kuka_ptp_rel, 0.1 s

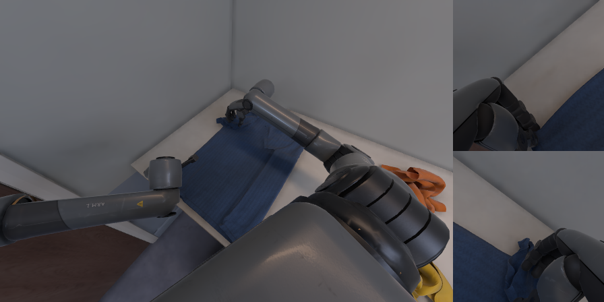R joints 10 56 -8 105 56 -64 4, 587 -377 848, 1 0 -100, 96 29 0, 38, tips 16 20 123, 26 74 125, 6 74 124, -15 74 121. L joints 77 41 -98 127 39 -94 130, 457 7 834, 0 0 -100, -94 -35 0, 0, tips 15 -40 123, 24 -51 125, 6 -51 124, -13 -48 121. Torso joints 601. Base. Head -31 52. Camera 115 -40 1349, 53 -32 -78, -52 -85 0

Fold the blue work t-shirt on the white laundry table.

R: PTP_REL {A1 -0.17, A2 -0.35, A3 -0.37, A4 -0.45, A5 -0.36, A6 0.61, A7 -0.24}
R: GRIP(37.7)
